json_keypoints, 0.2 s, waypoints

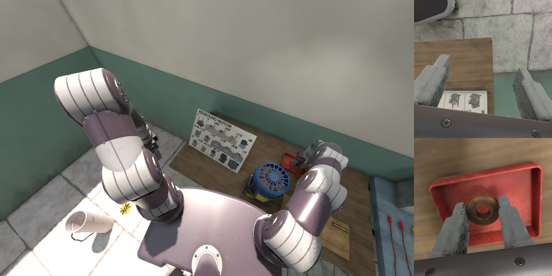R 531 -449 73, 0 0 -100, 27 96 0, 39. L 269 374 297, 0 1 -100, 47 88 1, 80. Base. Camera 14 18 916, 55 16 -82, 27 -96 0
{"right": {"points": [531.2, -448.0, 192.8, 523.3, -476.8, 73.0, 539.2, -420.3, 72.7]}, "left": {"points": [269.1, 373.7, 417.4, 293.0, 418.4, 297.7, 245.8, 330.3, 297.1]}, "base": [0.0, 0.0, 0.000]}

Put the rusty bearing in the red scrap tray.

{"right": {"points": [533.5, -449.2, 191.8, 526.6, -473.2, 72.0, 539.9, -426.2, 71.7]}, "left": {"points": [271.1, 372.7, 417.3, 294.8, 417.6, 297.6, 247.5, 329.4, 297.1]}, "base": [20.6, -6.8, -0.006]}
